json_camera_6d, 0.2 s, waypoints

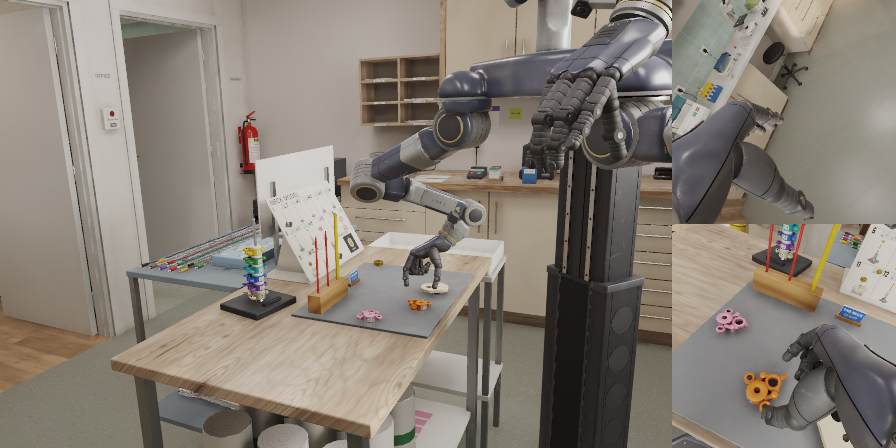R 231 161 1458, -13 98 -18, -92 -6 38, 40, tips 15 9 125, 15 85 126, 6 44 74, -10 40 66, -21 39 60. L 261 -75 575, 4 97 23, 92 -12 38, 96, tips 15 12 123, 21 -106 124, 4 -106 125, -13 -107 122, -28 -104 102. Base. Camera 565, -4 -97 -23
{"right": {"position": [0.231, 0.161, 1.458], "rotation": [-0.361, -0.213, -0.908, -0.923, -0.056, 0.380], "gripper": 0.040, "thumb": [0.015, 0.009, 0.125], "index": [0.015, 0.085, 0.126], "middle": [0.006, 0.044, 0.074], "ring": [-0.010, 0.040, 0.066], "little": [-0.021, 0.039, 0.060]}, "left": {"position": [0.261, -0.075, 0.575], "rotation": [-0.400, -0.193, 0.896, 0.916, -0.124, 0.382], "gripper": 0.096, "thumb": [0.015, 0.012, 0.123], "index": [0.021, -0.106, 0.124], "middle": [0.004, -0.106, 0.125], "ring": [-0.013, -0.107, 0.122], "little": [-0.028, -0.104, 0.102]}, "base": [0.000, 0.000, 0.000]}

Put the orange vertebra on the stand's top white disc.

{"right": {"position": [0.232, 0.162, 1.458], "rotation": [-0.360, -0.207, -0.910, -0.925, -0.050, 0.378], "gripper": 0.041, "thumb": [0.015, 0.008, 0.124], "index": [0.015, 0.085, 0.126], "middle": [0.006, 0.044, 0.075], "ring": [-0.010, 0.040, 0.066], "little": [-0.021, 0.039, 0.060]}, "left": {"position": [0.261, -0.075, 0.575], "rotation": [-0.400, -0.193, 0.896, 0.916, -0.123, 0.382], "gripper": 0.096, "thumb": [0.015, 0.012, 0.123], "index": [0.021, -0.106, 0.124], "middle": [0.004, -0.106, 0.125], "ring": [-0.013, -0.107, 0.122], "little": [-0.028, -0.104, 0.102]}, "base": [0.000, 0.000, 0.000]}
